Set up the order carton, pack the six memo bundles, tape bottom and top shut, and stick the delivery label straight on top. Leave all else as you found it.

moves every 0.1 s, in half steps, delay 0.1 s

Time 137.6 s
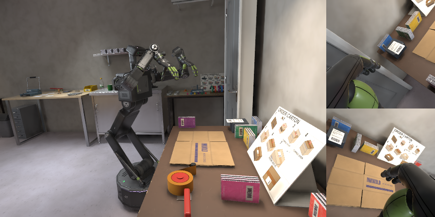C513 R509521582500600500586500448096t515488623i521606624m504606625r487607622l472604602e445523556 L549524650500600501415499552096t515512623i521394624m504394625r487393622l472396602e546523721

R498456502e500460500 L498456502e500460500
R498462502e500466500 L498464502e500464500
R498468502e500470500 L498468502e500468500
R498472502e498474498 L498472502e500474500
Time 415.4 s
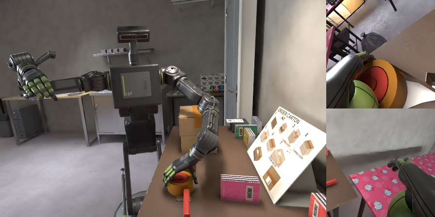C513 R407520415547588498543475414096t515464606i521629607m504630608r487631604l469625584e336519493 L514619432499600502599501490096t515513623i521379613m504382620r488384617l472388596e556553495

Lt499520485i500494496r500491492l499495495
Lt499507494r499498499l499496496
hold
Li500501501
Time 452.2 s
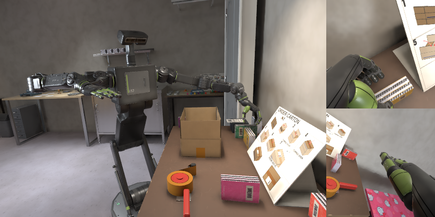C513 R441539447537589472571454448029t556604574i526641600m504654602r482645598l460623585e336512504 L624591527475593471406484529046t515483624i521423625m504422625r487422621l472420609e572538614

hold
L495520495500504500500t500507500i500493500m500493500r500493500l500493500
L491542491500506500500
L491552493
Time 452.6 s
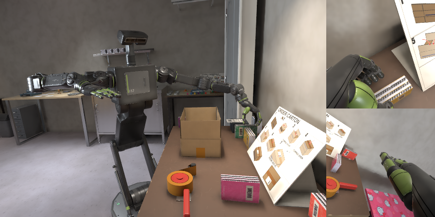C513 R441539447537589472571453448029t556604574i526641600m504654602r482645598l460623585e336512504 L624595526475593472406483530052t515486624i521419625m504419625r487419622l472416610e572539613

L496544497t500503500
L500538502
L498532502
L498528502
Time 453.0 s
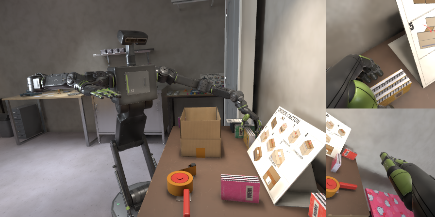C513 R441539447537589472571454447029t556604574i526641600m504654602r482645598l460623585e336512504 L623604525474593472406483531060t515491624i521416625m504416625r487415621l472413609e571543611

L500524502e499504494
L500514502
R498498502
L498498502
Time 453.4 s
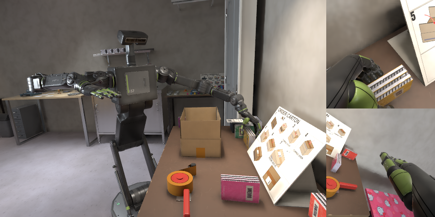C513 R441539447537589472571454447029t556604574i526641600m504654602r482645598l460623585e336512504 L623609525474593472406484531060t515491624i521416625m504416625r487415621l472413609e570545610

hold
Lt500494500i500505500m500505500r500505500l500504500
hold
Li500505500r500505500l500504500
Lt500496500i500505500m500505500r500505500l500504500
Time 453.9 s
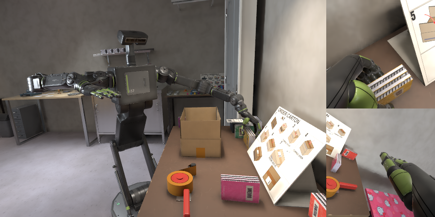C513 R441539447537589472571454448029t556604574i526641600m504654602r482645598l460623585e336512504 L623609526474593472406484531051t515486624i521420625m504420625r487419621l472417609e570545610

Lt500496500i500505500r500505500l500504500
Li500505500m500504500r500505500l500504500
Lt500496500i500505500m500504500r500505500l500504500
Lt500496500i500505500m500504500r500505500l500504500
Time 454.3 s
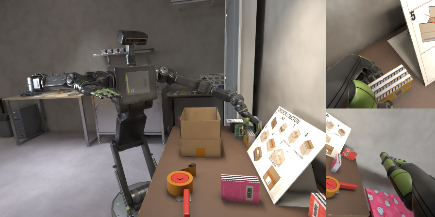C513 R441539447537589472571454447029t556604574i526641600m504654602r482645598l460623585e336512504 L623609526474593472406484531042t515482624i521426625m504424625r488425622l472422609e570545610

Lt500496500i500505500m500504500r500505500l500504500
Lt500496500i500499500m500504500r500505500l500504500
Lt500495500i500498500m500504500r500505500l500504500
Lt500501500m500504500r500505500l500505500
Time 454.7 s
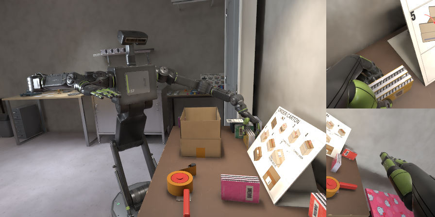C513 R441539447537589472571454448029t556604574i526641600m504654602r482645598l460623585e336512504 L623609526474593472406484531035t515479625i521428625m504429625r488431622l472427609e570545610

Lt500492499i500505500m500501500r500501500l500505500
Lt502475493i500514497m500505498r500503499
Lt504458483i500522493m500509496r500505498
Lt505456480i499523492m500512496r501507498
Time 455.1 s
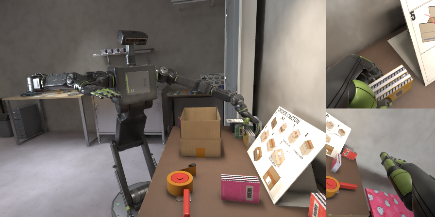C513 R441539447537589472571454448029t556604574i526641600m504654602r482645598l460623585e336512504 L623609526475593472406484531033t515477625i521429626m504430625r487432622l472432609e570545610

L498492500t505456480i499525492m501514496l500501500
L498470500t504458480
L500442502i500526491m501514495
L500418502
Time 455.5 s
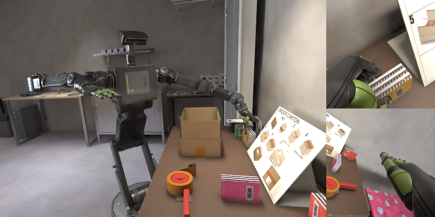C513 R441539447537589472571454447029t556604574i526641600m504654602r482645598l460623585e336512504 L623606525474593472406483531030t517474624i521428625m504430626r488433622l472433609e571544610

L498406502
L496398501
L494394501
L488392498498500498500
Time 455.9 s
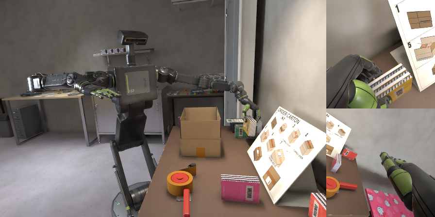C513 R441539447537589472571454448029t556604574i526641600m504654602r482645598l460623585e336512504 L623589526475593472406484531030t517474624i521428625m504430625r488432622l472433609e572537614

L482394498499502496500
L476396499499500496500t502459481
L470400496499500496500e506468501
L460414495499500494500
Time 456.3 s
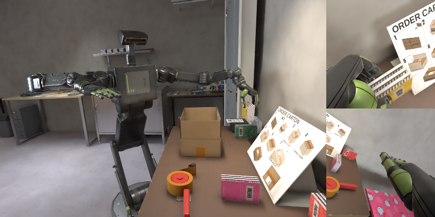C513 R441539447537589472571454448029t556604574i526641600m504654602r482645598l460623585e336512504 L619563525478593471406487531030t517474624i521428625m504430625r488432622l472433609e574531615

L448428493499500494500
L433448489499500494500
L421464487499500494500
L409480485499500492500
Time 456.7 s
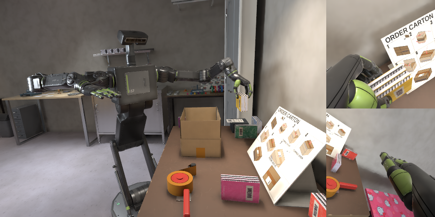C513 R441539447537589472571454448029t556604574i526641600m504654602r482645598l460623585e336512504 L609551523482594470405491531030t517474624i521428625m504430625r488432622l472433609e574527616

L400492482499500492500
L396498481499500494500
L394498481499500494500
L396498481499502492500t501459481r500508498
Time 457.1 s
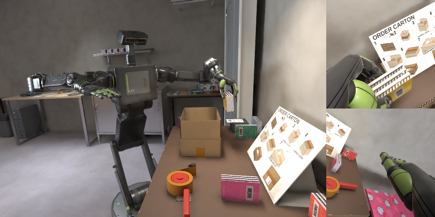C513 R441539447537589472571454447029t556604574i526641600m504654602r482645598l460623585e336512504 L585549518489594469405498530030t517474624i521428625m504430625r488432622l472433609e574528615

L394496481499502492500e503510450
L396496481499500492500
L403496485499500494500
L439498491501500496500
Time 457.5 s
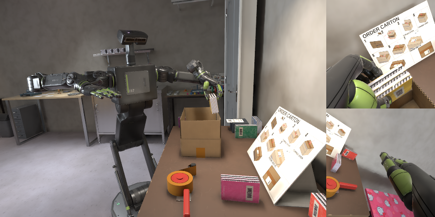C513 R441539447537589472571454447029t556604574i526641600m504654602r482645598l460623585e336512504 L563548514495595468405505530030t516474624i521428625m504430625r487432622l472433609e575530603

hold
hold
hold
hold
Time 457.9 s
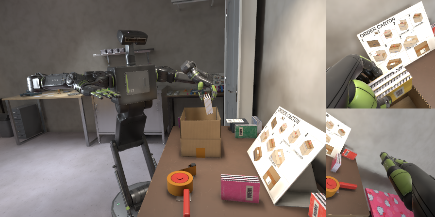C513 R441539447537589472571454447029t556604574i526641600m504654602r482645598l460623585e336512504 L558548513496595468405506530030t516474624i521428625m504430625r487432622l472433609e574532597

hold
L500498502
Lt500459481m501515494r501509497
hold
hold
